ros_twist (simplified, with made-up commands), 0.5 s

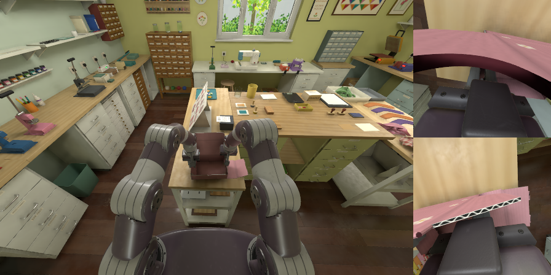R 567 -125 76, 31 -1 -95, -3 -100 0, 0. L 511 87 60, 0 0 -100, 3 -100 0, 15. Base. Camera 24 -1 769, 72 0 -70, 0 -100 0

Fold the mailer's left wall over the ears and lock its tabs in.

right_twist: {linear: {x: 0.000, y: 0.000, z: 0.000}, angular: {x: 0.00, y: 0.00, z: 0.00}}
right_gripper: {position: 0.000}
left_twist: {linear: {x: 0.000, y: 0.000, z: 0.000}, angular: {x: 0.00, y: 0.00, z: 0.00}}
left_gripper: {position: 0.009}
cmd_vel: {linear: {x: 0.000, y: 0.000}, angular: {z: 0.000}}
